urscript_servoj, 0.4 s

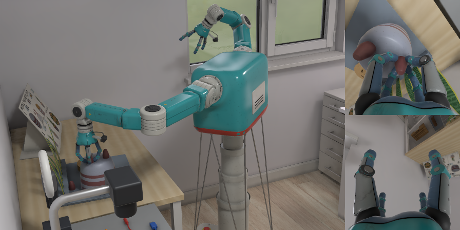R joints 97 91 -35 139 105 -98 29, 329 -278 434, 64 1 -76, 53 72 46, 126, tips 0 -73 123, 72 0 123, 0 72 123, -72 0 123. L joints 15 88 -9 85 88 -93 -47, 376 622 153, 1 1 -100, -68 73 0, 20, tips 0 17 122, 21 0 122, 0 -17 122, -14 0 122. Torso joints 436. Base. Camera -674 1853 920, 44 -82 -35, -89 -46 -5
servoj([1.6959, 1.5912, -0.6121, 2.4255, 1.8395, -1.7133, 0.5143]) # right
rq_move(0) # right
set_thumb([0.000, -0.073, 0.123]) # right
set_index([0.072, 0.000, 0.123]) # right
set_middle([0.000, 0.072, 0.123]) # right
set_ring([-0.072, 0.000, 0.123]) # right
servoj([0.2560, 1.5376, -0.1486, 1.4897, 1.5322, -1.6264, -0.8212]) # left
rq_move(214) # left
set_thumb([0.000, 0.017, 0.122]) # left
set_index([0.021, 0.000, 0.122]) # left
set_middle([0.000, -0.017, 0.122]) # left
set_ring([-0.014, 0.000, 0.122]) # left
set_torso([0.436])
set_base([0.000, 0.000, 0.0000])

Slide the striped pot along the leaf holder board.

servoj([0.2518, 1.5382, -0.1476, 1.4914, 1.5303, -1.6225, -0.8269]) # left
rq_move(190) # left
set_thumb([0.000, 0.023, 0.122]) # left
set_index([0.027, 0.000, 0.123]) # left
set_middle([0.000, -0.024, 0.123]) # left
set_ring([-0.023, 0.000, 0.122]) # left
